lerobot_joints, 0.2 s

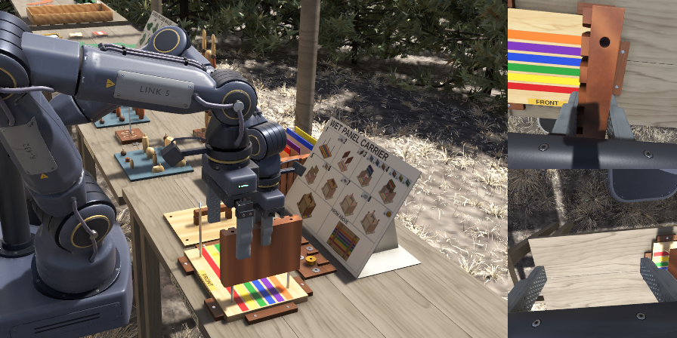R joints -15 -17 -28 115 -28 77 -7, 270 -372 1141, 0 0 -100, 0 100 0, 110. L joints -20 66 30 78 -50 65 -112, 459 -112 951, 0 0 -100, 0 -100 0, 28. Torso joints 591. Base. Camera -56 -1150 1629, 39 83 -41, 91 -42 2
{"right_j1.pos": -14.8, "right_j2.pos": -16.6, "right_j3.pos": -28.1, "right_j4.pos": 115.2, "right_j5.pos": -28.2, "right_j6.pos": 76.5, "right_j7.pos": -6.6, "right_grip.pos": 100, "left_j1.pos": -19.5, "left_j2.pos": 66.0, "left_j3.pos": 30.5, "left_j4.pos": 77.7, "left_j5.pos": -49.5, "left_j6.pos": 65.1, "left_j7.pos": -111.9, "left_grip.pos": 25, "t1.pos": 591.4, "forward.pos": 0.0, "left.pos": 0.0, "turn_left.pos": 0.0}

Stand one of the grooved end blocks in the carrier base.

{"right_j1.pos": -14.8, "right_j2.pos": -16.6, "right_j3.pos": -28.1, "right_j4.pos": 115.3, "right_j5.pos": -28.2, "right_j6.pos": 76.5, "right_j7.pos": -6.6, "right_grip.pos": 100, "left_j1.pos": -19.2, "left_j2.pos": 69.2, "left_j3.pos": 28.7, "left_j4.pos": 78.0, "left_j5.pos": -51.3, "left_j6.pos": 61.5, "left_j7.pos": -111.0, "left_grip.pos": 20, "t1.pos": 591.6, "forward.pos": 0.0, "left.pos": 0.0, "turn_left.pos": 0.0}
